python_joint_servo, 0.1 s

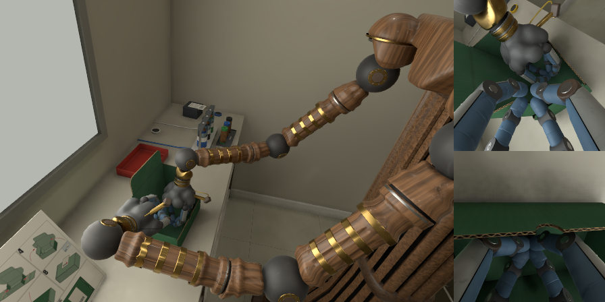R joints 18 31 -55 80 31 -87 -3, 704 8 23, 9 20 -98, 76 62 20, 3, tips 0 -11 175, 12 0 176, 0 11 176, -12 0 175. L joints 22 33 -19 75 68 -105 8, 732 127 196, -8 -82 -57, -100 9 0, 13, tips 0 16 179, 16 0 179, 0 -17 179, -16 0 179. Torso joints 529. Base. Camera 501 673 846, 4 -83 -56, -98 -13 12
right.servo_j([0.307, 0.548, -0.957, 1.401, 0.548, -1.522, -0.047])
right.gripper.move(0.003)
right.move_thumb(0.000, -0.011, 0.175)
right.move_index(0.012, 0.000, 0.176)
right.move_middle(0.000, 0.011, 0.176)
right.move_ring(-0.012, 0.000, 0.175)
left.servo_j([0.378, 0.569, -0.330, 1.301, 1.183, -1.838, 0.145])
left.gripper.move(0.013)
left.move_thumb(0.000, 0.016, 0.179)
left.move_index(0.016, 0.000, 0.179)
left.move_middle(0.000, -0.017, 0.179)
left.move_ring(-0.016, 0.000, 0.179)
torso.move(0.529)
base.move(0.000, 0.000, 0.000)

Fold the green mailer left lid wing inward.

right.servo_j([0.305, 0.548, -0.957, 1.401, 0.548, -1.525, -0.045])
right.gripper.move(0.015)
right.move_thumb(0.000, -0.018, 0.179)
right.move_index(0.018, 0.000, 0.179)
right.move_middle(0.000, 0.017, 0.179)
right.move_ring(-0.018, 0.000, 0.179)
left.servo_j([0.379, 0.567, -0.331, 1.305, 1.182, -1.839, 0.147])
left.move_index(0.016, 0.000, 0.178)
left.move_middle(0.000, -0.016, 0.179)
